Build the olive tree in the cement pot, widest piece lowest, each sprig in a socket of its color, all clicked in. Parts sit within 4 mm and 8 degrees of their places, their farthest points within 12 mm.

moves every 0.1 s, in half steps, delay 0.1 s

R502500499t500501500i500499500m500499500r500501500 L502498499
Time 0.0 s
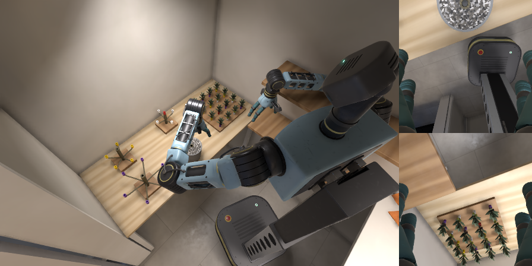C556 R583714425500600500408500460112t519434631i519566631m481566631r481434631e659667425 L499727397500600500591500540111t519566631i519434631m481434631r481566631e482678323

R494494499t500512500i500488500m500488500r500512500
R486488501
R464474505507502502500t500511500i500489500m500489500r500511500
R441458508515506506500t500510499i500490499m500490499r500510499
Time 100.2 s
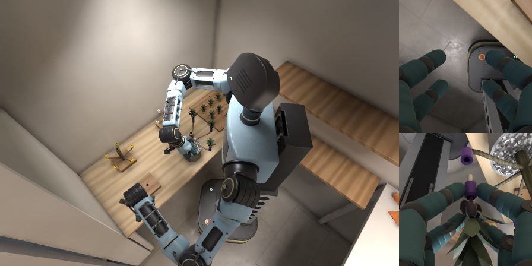C556 R494736382539591515464500593009t519493631i519518629m481507630r481494630e485676449 L445751314500600500511500599038t519527631i519472631m481472631r481528631e500703262

Ri500497499m500497499r500503499
Rm500498499
Ri500498500r500502499
hold
R503506498
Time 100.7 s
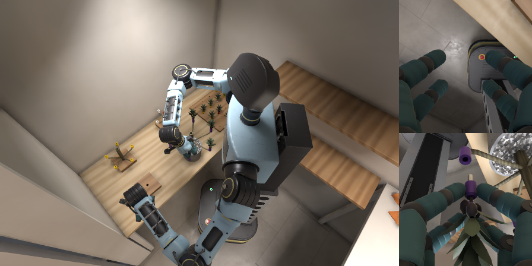C556 R494736382539591515464500593009t519493631i519519630m481507630r481494630e485676449 L445751314500600500511500599038t519527631i519472631m481472631r481528631e500703262

R502518493
R503528490
R502532493
R502530496
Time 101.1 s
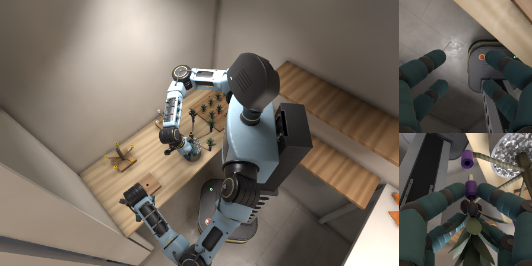C556 R494739381539591515464500593009t519493631i519519630m481507630r481494630e485678447 L445751314500600500511500599038t519527631i519472631m481472631r481528631e500703262

R502528499
R503524500
R504524502
R502522503
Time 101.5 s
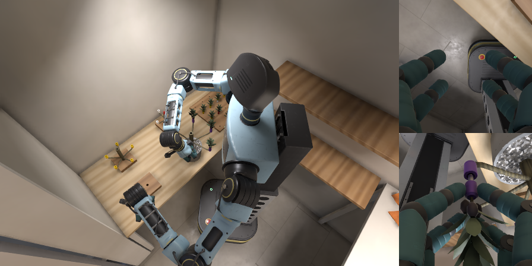C556 R494743381539591515464500593009t519493631i519519630m481507630r481494630e485680447 L445751314500600500511500599038t519527631i519472631m481472631r481528631e500703262

R501522502
R501516502
hold
R502502503
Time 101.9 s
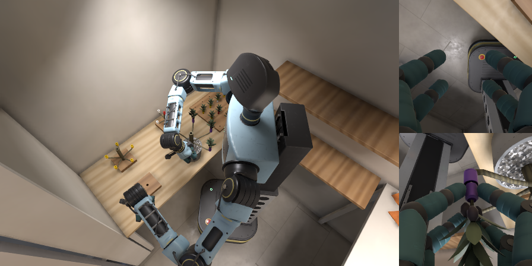C556 R494746381539591515464500593009t519494631i519519630m481507630r481494630e485681446 L445751314500600500511500599038t519527631i519472631m481472631r481528631e500703262

R504492502i500495499m500496499r500504499
R504488502t500503499i500493498m500495498r500505498
R504488502t500502499i500495498m500496498r500504498
Rt500502500i500497499m500498499r500502499
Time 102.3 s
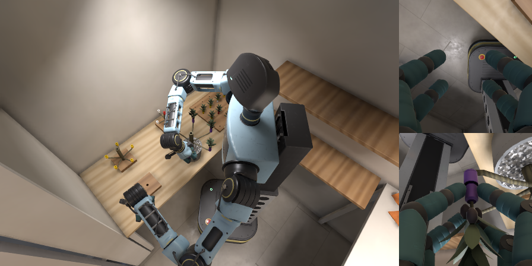C556 R494746381539591515464500593009t519494631i519519630m481507630r481494630e485681446 L445751314500600500511500599038t519527631i519472631m481472631r481528631e500703262

Ri500498499
R501498502
hold
hold
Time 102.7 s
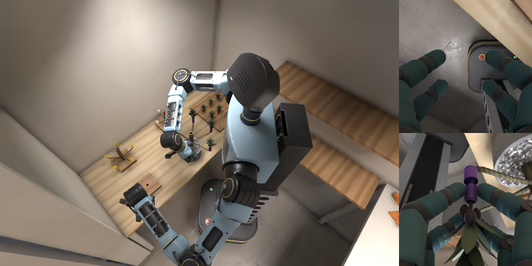C556 R494745381539591515464500593009t519493631i519519630m481507630r481494630e485681447 L445751314500600500511500599038t519527631i519472631m481472631r481528631e500703262

R501504502i500499500m500499500r500501500
R501508502t500501499
Rt500501500i500499500m500499500r500501500
R504506502t500499500i500501500m500501500r500499500
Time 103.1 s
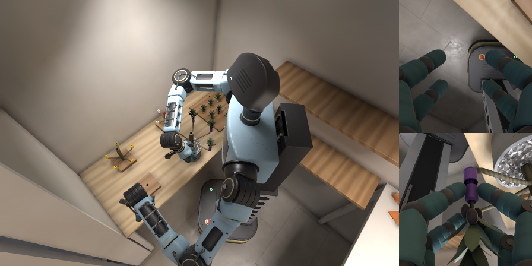C556 R494746381539591515464500593010t519494631i519520630m481508630r481493630e485681446 L445751314500600500511500599038t519527631i519472631m481472631r481528631e500703262

R504502502t500497500i500503500m500503500r500497500
Rt500494500i500505500m500505500r500495500
Rt500486499i500510500m500510500r500489500
Rt500489500i500506501
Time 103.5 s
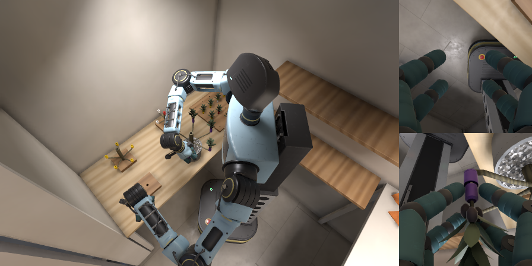C556 R494746381539591515464500593015t519491631i519522630m481510630r481491630e485681446 L445751314500600500511500599038t519527631i519472631m481472631r481528631e500703262

R501500502i500501501m500507501r500492501
Rt500498500i500495501
Ri500492500
hold
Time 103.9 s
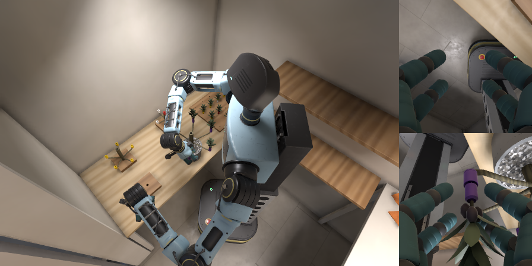C556 R494746381539591515464500593030t519480631i519526631m481518631r481482631e485681446 L445751314500600500511500599038t519527631i519472631m481472631r481528631e500703262

Rm500501500r500499500
hold
R502496506
R502492509t500505500i500495500m500495500r500505500
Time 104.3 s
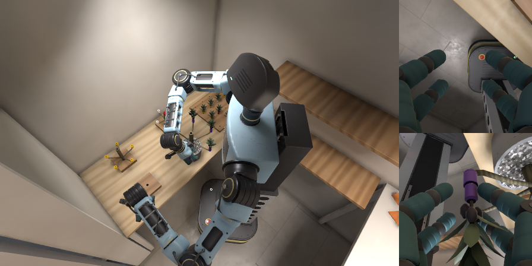C556 R494746381539591515464500593024t519480631i519520631m481519631r481481631e485681447 L445751314500600500511500599038t519527631i519472631m481472631r481528631e500703262

R502492509
Rt500505500m500495500r500505500
Rt500505500i500495500m500495500r500505500
Rt500505500i500495500m500495500r500505500
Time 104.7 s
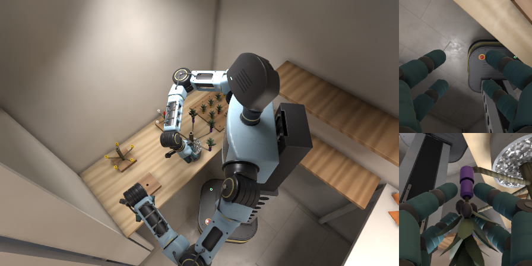C556 R494745382539591515464500593014t519485631i519516631m481515631r481485631e485681448 L445751314500600500511500599038t519527631i519472631m481472631r481528631e500703262

Ri500495500
Rt500503498i500494497m500494497r500506497
Rt500511495i500482492m500484492r500516492
Rt500517490i500473484m500475485r500525485
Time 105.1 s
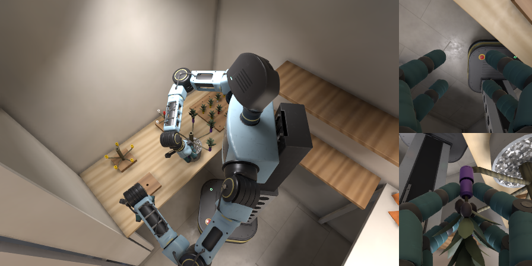C556 R494745382539591515464500593009t519488631i519514631m481509630r481491630e485681448 L445751314500600500511500599038t519527631i519472631m481472631r481528631e500703262

Rt500518491i500472484m500477486r500523486
Ri500471483m500478486r500522486
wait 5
R503502500
R503504500
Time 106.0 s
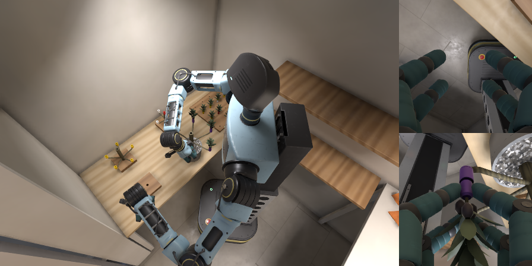C556 R494745382539591515464500593006t519490630i519512631m481505628r481495628e485681448 L445751314500600500511500599038t519527631i519472631m481472631r481528631e500703262

R503508500
R501508502
R501510502
R502510503
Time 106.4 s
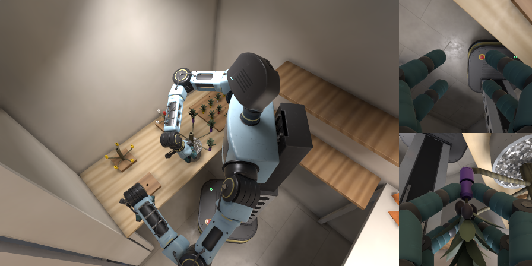C556 R494746382539591515464500593006t519490630i519512630m481505628r481495628e486681447 L445751314500600500511500599038t519527631i519472631m481472631r481528631e500703262

R501510502
R503508500
R503504500
R503500500
R501494502
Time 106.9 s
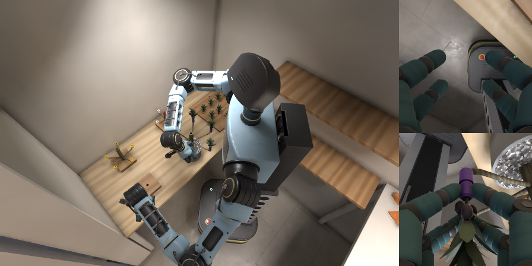C556 R494746382539591515464500593006t519490630i519512630m481505628r481495628e486681447 L445751314500600500511500599038t519527631i519472631m481472631r481528631e500703262

R503490500
R503490500
hold
hold
